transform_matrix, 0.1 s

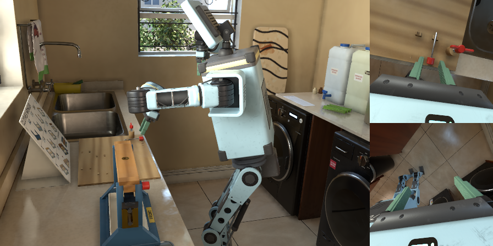R 248 -376 294, 0 0 -100, 0 -100 0, 110. L 439 92 62, 36 21 -91, 49 -87 0, 38. Base. Camera -174 1678 666, 23 -92 -31, -97 -25 3
right matrix: 1.000 -0.002 -0.004 0.248 -0.002 -1.000 0.000 -0.376 -0.004 0.000 -1.000 0.294; gripper: 0.110
left matrix: 0.792 0.493 0.360 0.439 0.448 -0.870 0.207 0.092 0.416 -0.003 -0.909 0.062; gripper: 0.038
base: 0.000 0.000 0.000

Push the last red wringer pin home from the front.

right matrix: 1.000 -0.002 -0.006 0.248 -0.002 -1.000 -0.001 -0.376 -0.006 0.001 -1.000 0.293
left matrix: 0.792 0.486 0.370 0.440 0.442 -0.874 0.202 0.092 0.421 0.004 -0.907 0.049
